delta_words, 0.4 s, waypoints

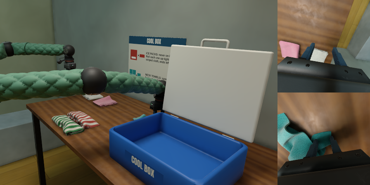R 136 508 1191, -5 100 -2, 88 6 47, 39. L -519 344 1577, 0 100 0, -65 0 76, 59. Camera 525, 1 27 96, 100 -3 0

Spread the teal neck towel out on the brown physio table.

R left 4 down 3 near 2 tipaway 0 close 17 L right 0
